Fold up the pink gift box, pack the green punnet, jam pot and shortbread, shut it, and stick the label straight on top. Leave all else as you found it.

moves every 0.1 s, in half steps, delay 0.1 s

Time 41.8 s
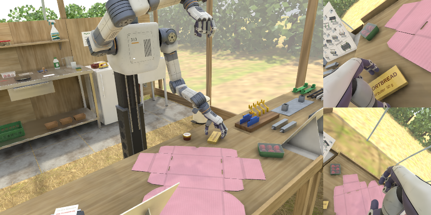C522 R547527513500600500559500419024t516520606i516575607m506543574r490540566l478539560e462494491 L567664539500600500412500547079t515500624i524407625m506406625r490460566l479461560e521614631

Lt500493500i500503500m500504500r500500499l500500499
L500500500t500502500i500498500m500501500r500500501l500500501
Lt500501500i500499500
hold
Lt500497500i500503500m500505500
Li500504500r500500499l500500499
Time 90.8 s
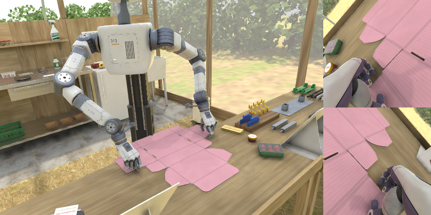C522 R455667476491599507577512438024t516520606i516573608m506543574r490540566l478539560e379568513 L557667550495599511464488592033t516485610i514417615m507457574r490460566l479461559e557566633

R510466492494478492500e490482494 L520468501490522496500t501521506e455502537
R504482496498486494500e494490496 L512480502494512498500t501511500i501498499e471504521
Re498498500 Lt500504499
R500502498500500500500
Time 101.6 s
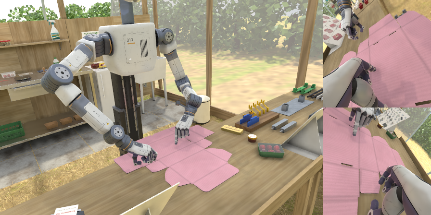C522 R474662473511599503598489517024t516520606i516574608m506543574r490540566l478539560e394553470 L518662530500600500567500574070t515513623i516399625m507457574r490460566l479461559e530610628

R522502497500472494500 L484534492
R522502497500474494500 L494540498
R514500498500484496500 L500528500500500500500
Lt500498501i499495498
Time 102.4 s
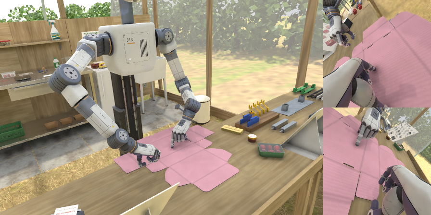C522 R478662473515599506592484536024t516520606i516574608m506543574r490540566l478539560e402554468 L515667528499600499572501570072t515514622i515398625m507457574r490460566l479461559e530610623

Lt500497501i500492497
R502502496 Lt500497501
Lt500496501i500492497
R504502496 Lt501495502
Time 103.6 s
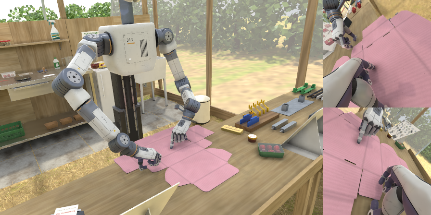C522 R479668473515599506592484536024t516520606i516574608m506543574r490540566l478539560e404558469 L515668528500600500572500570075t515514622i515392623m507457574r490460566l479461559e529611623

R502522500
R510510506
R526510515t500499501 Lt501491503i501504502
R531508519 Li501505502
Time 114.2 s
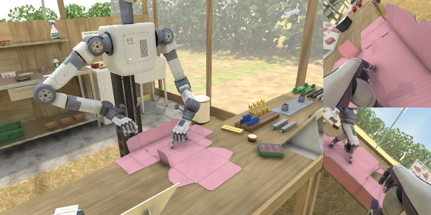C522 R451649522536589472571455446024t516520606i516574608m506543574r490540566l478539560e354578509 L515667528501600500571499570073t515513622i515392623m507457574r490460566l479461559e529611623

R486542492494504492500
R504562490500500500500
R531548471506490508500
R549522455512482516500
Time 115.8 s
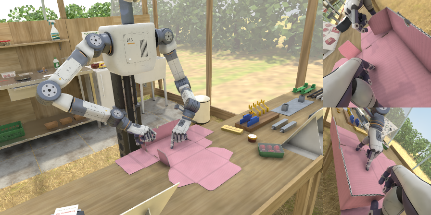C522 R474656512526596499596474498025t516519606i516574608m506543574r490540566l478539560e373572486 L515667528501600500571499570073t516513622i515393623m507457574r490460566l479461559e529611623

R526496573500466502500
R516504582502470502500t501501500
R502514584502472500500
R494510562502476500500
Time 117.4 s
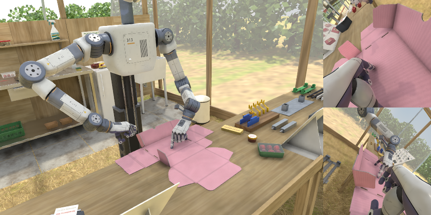C522 R448646507532593517583464543024t516520606i516574608m506543574r490540566l478539560e360550485 L515667528501600500571499570073t516513622i515392623m507457574r490460566l479461559e529611623

hold
hold
Li502497498
hold
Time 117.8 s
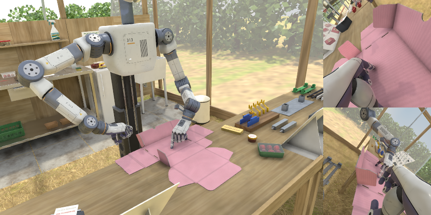C522 R446646506533593518581463545024t516520606i516574608m506543574r490540566l478539560e359550486 L515667528501600500571499570073t516513622i515392623m507457574r490460566l479461559e529611623

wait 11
Li502496498
hold
hold
hold
hold
hold
L500514502
L500510502
L500510502500504502500i502497498
L500510502500506502500
L498510502498506502500
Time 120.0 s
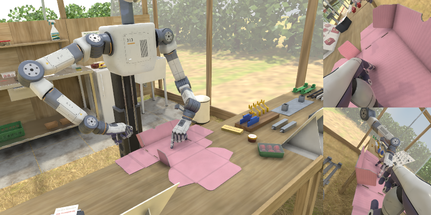C522 R446646506533593518581463545024t516520606i516574608m506543574r490540566l478539560e359550486 L515667528501600500572499569073t516512622i515392623m507457574r490460566l479461559e530611623

L498510502498506502500
L500510502498506502500
L500510500500506502500
L500514500
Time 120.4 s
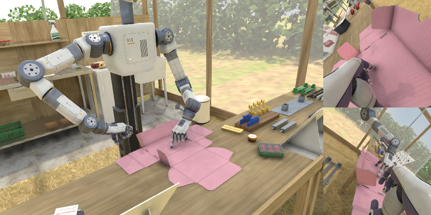C522 R446646506533593518581463545024t516520606i516574608m506543574r490540566l478539560e359550486 L515667528501600500574500567073t517512622i516392623m507457574r490460566l479461559e530610623

L500518500
hold
L500518502
hold
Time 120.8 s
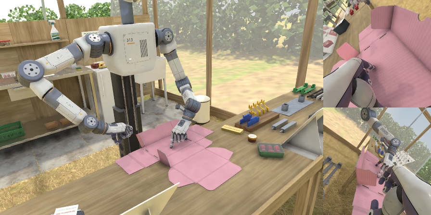C522 R446646506533593518581463545024t516520606i516574608m506543574r490540566l478539560e359550486 L515667528501600500574499567073t517513622i516392623m507457574r490460566l479461559e531610622

hold
Li501498499
hold
hold
Lt495495500
hold
hold
hold
Li501497498
Li501497498
Li501497498
Li501498498
Lt494494501
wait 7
R525518461498500506500
R548534427494500512500
R561544404492500514500
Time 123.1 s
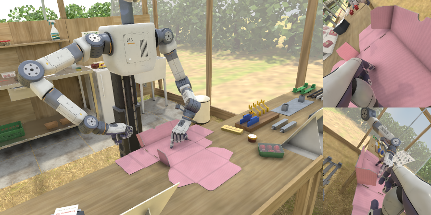C522 R447647504532593517582464545024t516520606i516574608m506543574r490540566l478539560e360550485 L515667528501600500574499567073t517513622i515392623m507457574r490460566l479461559e531610622

R561544404492500514500
R561544406492500516500 L502510502
R562542408492500516500 L500500502
R558542410490500514500 L500492502
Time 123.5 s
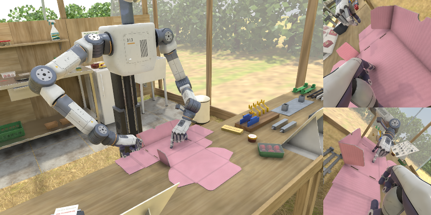C522 R459656485522597513585474547024t516520606i516574608m506543574r490540566l478539560e376556476 L515667528501600500574499567073t516512622i515392623m507457574r490460566l479461559e531610622

R552546419492500512500 L500488500e496500504
R531556453494500508500 L500490500t502502501i500499499
R508562488 Lt503504501i499500500
R488544512 L500498502t503504500i499500500
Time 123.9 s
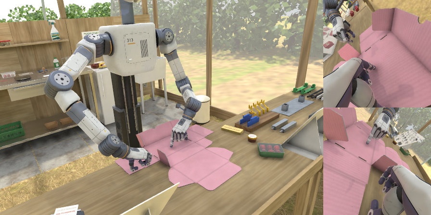C522 R469665469514599508586484548024t516520606i516574608m506543574r490540566l478539560e393561472 L515666528500600500575500566068t512508623i516394624m507457574r490460566l479461559e530610623

R483516518498502500500 Lt502502500
R481504523500506500500t501499500
R481502523500508500500
R486502516
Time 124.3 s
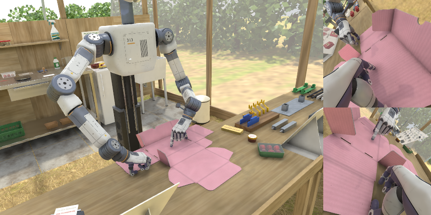C522 R466671472514599507587485547023t515520606i516574608m506543574r490540566l478539560e393565474 L515665529500600500575500566072t515512623i515394624m507457574r490460566l479461559e530610623

R494498506 L500502500
R498472498502500498500t502499501 L500510502500496500500
R492446498504500494500 L500518504500492500500
R466452517506498486500t500500501 L500522506500492500500
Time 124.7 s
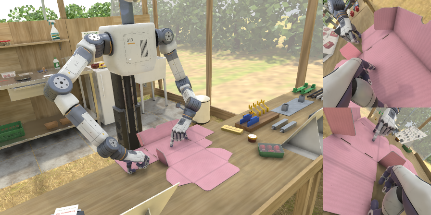C522 R465669474514599507588484545025t517519606i516574608m506543574r490540566l478539560e389563474 L515666529500600500574500567072t515512623i515394624m507457574r490460566l479461559e530610623

R435480542509498480500t499500500 L500520506500492500500
R415500554513498476500 L500520508
R413504554515498474500
R419504552515498474500e443508538 Lt504498501
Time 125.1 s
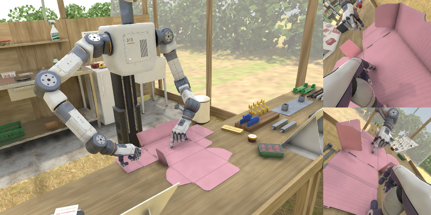C522 R454663481526596513585471544025t516519607i516574608m506543574r490540566l478539560e375561479 L515667529500600499571500570073t512513622i515394623m507457574r490460566l479461559e529611624

R419502552513498476500 Lt505498501i500501500
R417502554513498476500 Lt506498501
R423502550513496478500
R449504533510498484500 Lt506498501i499502501
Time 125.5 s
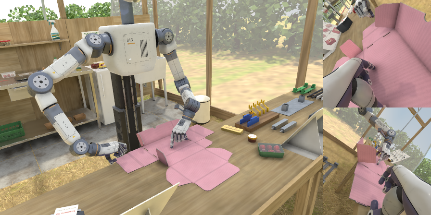C522 R438663492542588522577452542025t516519607i516574608m506543574r490540566l478539560e364563486 L515667529500600499571500570073t512513622i516393623m507457574r490460566l479461559e529611624

Lt506497501i499503501
Lt507497501
Lt508497502
R502500500 Li499503501
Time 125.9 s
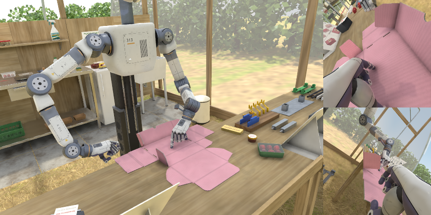C522 R431663496548584526573445540025t516519607i516574608m506543574r490540566l478539560e362564489 L515667529500600499571500570074t513513622i515393623m507457574r490460566l479461559e529611624

Li499504501
Lt508496501
Lt509496502
Lt510496502
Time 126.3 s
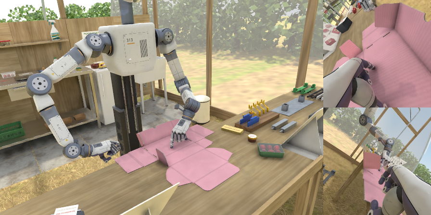C522 R431663496548584526573445540025t516519607i516574608m506543574r490540566l478539560e362564489 L515667529500600499571500570073t513513622i515393623m507457574r490460566l479461559e529611624

Lt511496502i499505501
Lt509496502i499507502
Li499508503
Lt509495502i499510503
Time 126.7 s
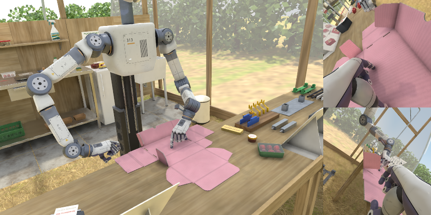C522 R431663496548584526573445540025t516519607i516574608m506543574r490540566l478539560e362564489 L515667529500600499572500570073t514513623i515393623m507457574r490460566l479461559e529611624

Li499511503
Li499511503
R502510500 Li499511503
R504528502 L502520508i500512503
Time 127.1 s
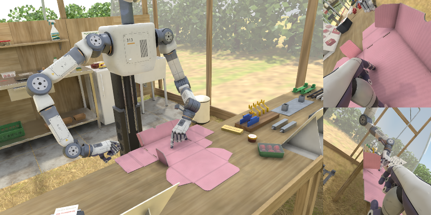C522 R431663496548584526573445540025t516519607i516574608m506543574r490540566l478539560e362564489 L515667529500600499572501570073t514514622i515395624m507457574r490460566l479461559e529611624

R506542502 Lt510494502
R508548502 Li500512503
R514538506 Lt509493503i499512503
R522520515 Li499513503
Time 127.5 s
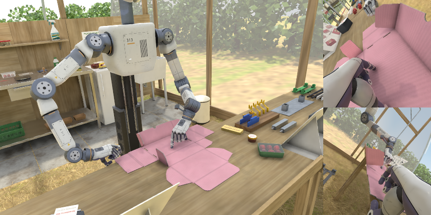C522 R432670497548584526573445540025t516519607i516574608m506543574r490540566l478539560e366570489 L515667529500600499572501570073t515514622i516396624m507457574r490460566l479461559e529611624

R529504519 Lt509492503
R531498521
R526490517 Lt509491503
R516474510500500502500
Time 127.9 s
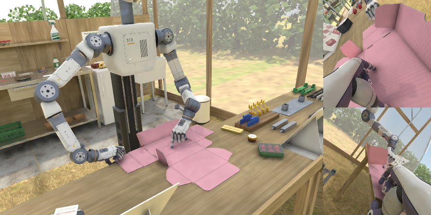C522 R437672500548584526573445540025t516519607i516574608m506543574r490540566l478539560e368573490 L515667529500600499572501570072t515514622i515396624m507457574r490460566l479461559e529611624

R508452502498500504500
R506434504498500504500 Lt509491503
R514424510496500504500 Lt509490503
R524418517496500506500
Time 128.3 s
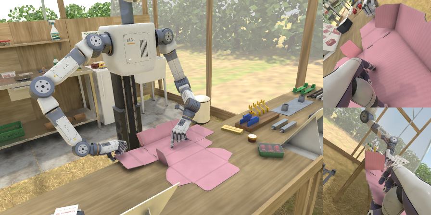C522 R439664502546585525574447541025t516519607i516574608m506543574r490540566l478539560e364566489 L515667529500600499572501570072t515514622i515396624m507457574r490460566l479461559e529611624

R537414523496500508500t500501499
R547418529496500508500
R557426534496500508500 Lt509490503
R563434540496500508500t501501500 Lt509489503
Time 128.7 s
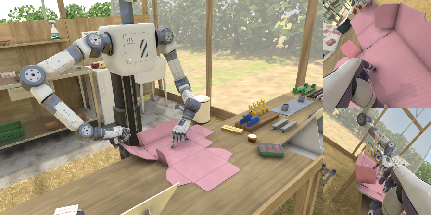C522 R445647506542588523577452543025t516519606i516574608m506543574r490540566l478539560e358554488 L515667529500600499572501570072t515513623i515396624m507457574r490460566l479461559e529611624

R569444544496500508500e521484477
R573454546496500508500
R579464548496500508500
R581476552496500508500
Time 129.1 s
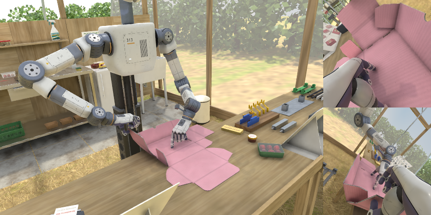C522 R458636515537591520580458544025t517519606i516574608m506543574r490540566l478539560e361550484 L515667529500600499572501570071t515513623i515396624m507457574r490460566l479461559e529611624

R565486542
R535494523 Lt509489503
R510500506500500502500t499501499
Lt509489503
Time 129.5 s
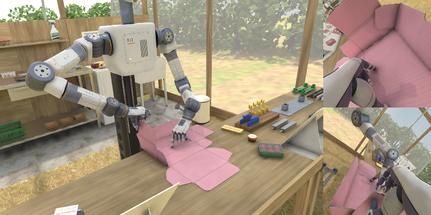C522 R470632524533593518581462545025t517519606i516574608m506543574r490540566l478539560e373551476 L515667529500600499572501570071t515513623i515396624m507457574r490460566l479461559e529611624

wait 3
Rt501500500 Lt509488503
hold
hold
R471502479502500496500t496490509i498511510 Lt502481502i499518501
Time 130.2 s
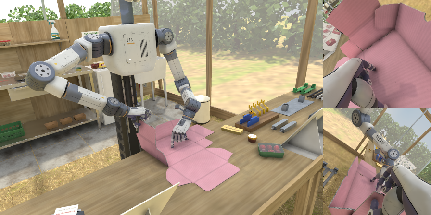C522 R470632524533593518581463545024t517520606i516574608m506543574r490540566l478539560e374551476 L515667529500600499572501570071t515513623i515396624m507457574r490460566l479461559e529611624

R443504458504500494500t495481518i498522518 L500514508t501482500i500517498
R422504444504500494500t498469514i500526513 L498476508t500482499i500516496
R422500446504500494500t498473504 L498434506t500484494i501518486
R424494446504500494500t504485499i501508499 L504408508496492502500t500487486i501512485
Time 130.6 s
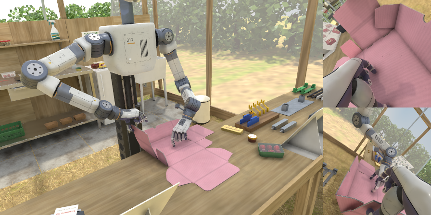C522 R461633517536591520580459544056t513500623i514598625m506543574r490540566l478539560e363549483 L515666530500600500571500570050t516499623i515412622m507457574r490460566l479461559e529611625

R439488450t502498500 L509414524494486504500t500489485i501510489e503492542
R493480456500508500500 L511436548492476506500t501490489i501503496
R553478467498518504500t499502501 L514454564488468508500t500495495i500502499
R588496496496524512500 L518468572486464510500t500497499i500501500
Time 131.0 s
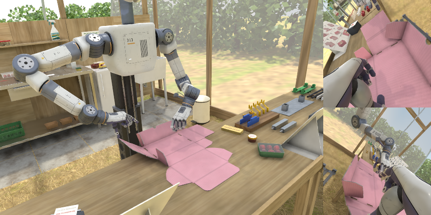C522 R450630506539590520580457542072t516487622i515606624m506543574r490540566l478539560e354543488 L516649534498600496564504576028t516484608i516425608m507457574r490460566l479461559e530609633

R593518527497526520500 L518472572486464510500t500494499i501506499m500500499r500500499l500500499
R589530546497528524500 L514476568486464508500t500499500i500501500m499500500r500499500l501500500
R585530548495528524500e634506424 L508484562486464506500i500499500e435464598
R581532546493528524500e652510432 L501496554484464502500l500500501
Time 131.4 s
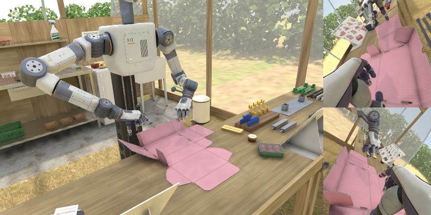C522 R468632509530595512590467528072t515487623i515606624m506543574r490540566l478539560e368547478 L519643548494599485542516589021t516478606i517429607m506457574r490460566l479461559e523603656

R579538548495528526500e663524450 L497504548484462500500
R581536548495528526500 L493508546484464500500
R583536548495528526500 L493506546482464500500r500501500
R579540544495526524500 L493508548482464498500
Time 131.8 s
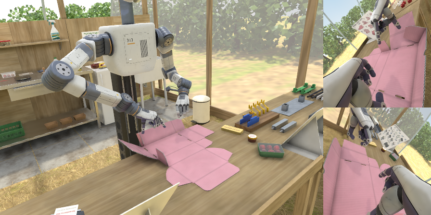C522 R484639519515599505598485510072t515487623i515606624m506543574r490540566l478539560e400551468 L519642558498596473518527595024t516480606i517426607m506457574r490459566l478461560e506595672

R569550538495522520500 L493508548482462498500
R541572523496514512500e581554528 L491508546482464498500
R516592510e535562531 L491508544482464498500
R500594500e505560528 L491508544484464500500
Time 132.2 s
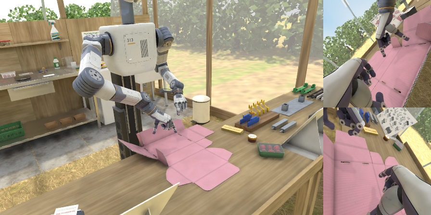C522 R497650526501600500600499495072t515487623i515606624m506543574r490540566l478539560e425560471 L518643567507592462494539592024t516480606i517426607m506457574r490460566l478461560e490584682

R498580498 L491508546484462500500
R498562498 L493508546482462498500
R500548500 L495506542484466498500
R500528502 L497504528490478500500
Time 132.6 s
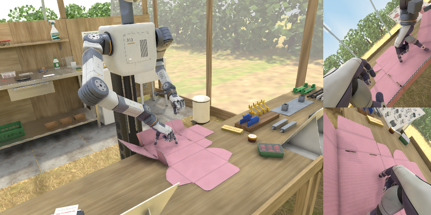C522 R496666526501600500600499495072t515487623i515606624m506543574r490540566l478539560e426571476 L516645576518587454472549582024t516480606i517426607m506457574r490460566l478461560e485574687

R496520500
R496520498t503504502
Ri502501500 L504500496500500500500
Rt504505502i503501500
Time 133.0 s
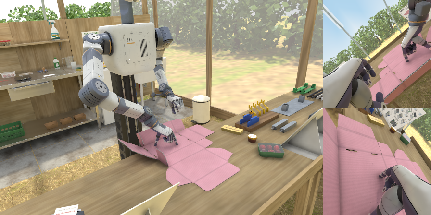C522 R497668527501600500600499495074t513485622i514605624m506543574r490540566l478539560e426572477 L516645580522585452464553577024t516480606i517426607m506457574r490460566l478461560e484572689

Rt504506502i503502500 L502500498
hold
Rt504506502
Rt505507503 L504502494
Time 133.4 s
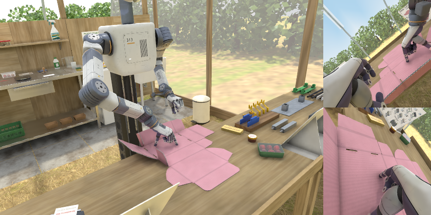C522 R497668527501600500600499495074t513485622i514605624m506543574r490540566l478539560e426572477 L516645580522585452464553577024t516480606i517426607m506457574r490460566l478461560e484572689

hold
Rt505508503i503501499
Rt505508503
Rt505508503
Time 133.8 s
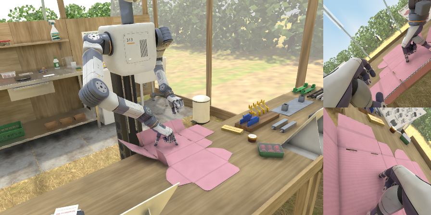C522 R497667526501600500600499495073t514486622i515605624m506543574r490540566l478539560e426572477 L516645579522585452464553577024t516480606i517426607m506457574r490460566l478461560e484573688

Rt505509503
Ri503503499 L502512498
Rt505510503 L502532500
L504550502
Rt505511504i502504499 L504558502
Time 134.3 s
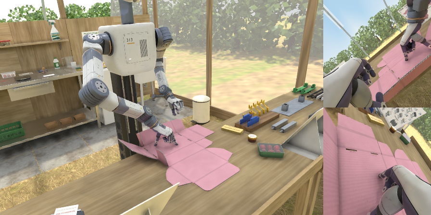C522 R497667526501600500600499495073t515486622i516605624m506543574r490540566l478539560e426572477 L516649579522585452464553577024t516480606i517426607m506457574r490460566l478461560e485574688

L512554484504504502500
L525542453512510506500
R498520500500500500500t505511503 L534522435518518508500
L534500435520526505500
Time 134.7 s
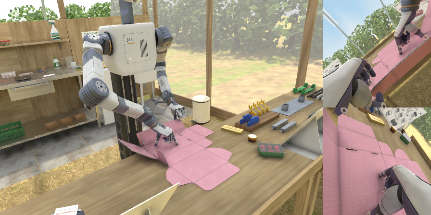C522 R497668526500600500600500495073t514487623i515606623m506543574r490540566l478539560e426572477 L519659574519587455466549581024t516480606i517426607m506457574r490460566l478461560e489582683

Rt506511503 L532486441520532505500
Rt506512504 L531482445520534505500e509550452
Ri502501500 L525486447518534506500e529550451
L513494450516534504500
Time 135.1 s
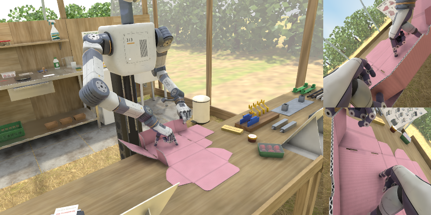C522 R497668526500600500600500495073t515487623i515607623m506543574r490540566l478539560e426572477 L524657563507593465484536592025t516481607i517426607m506457574r490460566l478461560e488592674

L503500452514536502500t500499500
L499502452512536500500
Rt506512504i502500500 L489500452508536500500
L475496455504536500500
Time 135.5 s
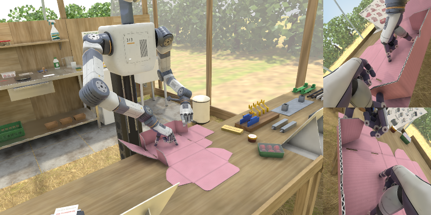C522 R497667526500600500600500495073t515487623i515606623m506543574r490540566l478539560e426572477 L524657554499596473507527596025t516481607i517426607m506457574r490460566l478461560e500600666

L457494461502538502500
Rt506513504 L443490470502538502500e539514471
L429492482500536500500
Ri502499500 L420498496500532500500t501499499
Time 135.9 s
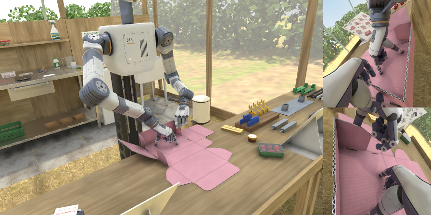C522 R497667526500600500600500495073t515487623i515607623m506543574r490540566l478539560e426572477 L515655547492597476532525591024t516481607i517426607m506457574r490460566l478461560e512603659

L418508512500530502500
Rt506514504i502498501 L421516526500528502500
Ri502495502 L455504519500522502500
Ri502493502 L510472498e526498493
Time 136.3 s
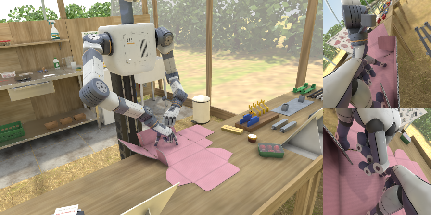C522 R497667526500600500600500495073t515487623i515607623m506543574r490540566l478539560e426572477 L498656550487597478550526583024t516480606i517426607m506457574r490460566l478461560e513603659

Ri502492503 L561446480502504500500e543502481
Ri501490503 L583442480506500498500
Ri502489504 L589462480508500496500
Rt506515503i502488503 L591492475508502496500t500501500
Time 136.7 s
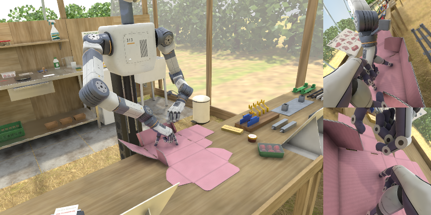C522 R497667526501600500600499495073t515486622i515606623m506543574r490540566l478539560e426572477 L509647547487597480553523582024t517480606i517426607m506457574r490460566l478461560e521603656

Rt506516504i502487504 L593518471506504496500
Ri501486503 L593532467504506498500
Rt506517504 L593538465502506498500e541504449
L591538465502504498500e533504445
